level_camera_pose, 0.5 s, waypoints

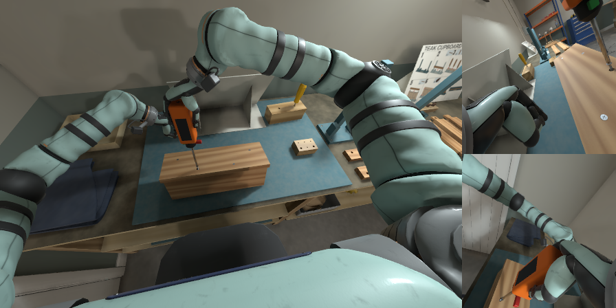R -115 276 271, -5 96 -29, -97 2 24, 34, tips 1 13 103, 17 58 105, 7 61 107. L -182 452 374, 23 95 -20, -84 9 -54, 0, tips 18 -37 68, 14 -40 104, 5 -36 63. Base. Head -10 52. Camera 595, 1 83 56, 100 -1 0
R471569318495596471403502524034t500500500i500500500m500500500 L454613344523595480416509446000t500500500i500500500m500500500 B500500500 E500500

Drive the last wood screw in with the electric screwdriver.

R471573317495595470403503525019t515546480i500470486m498475490 E501500
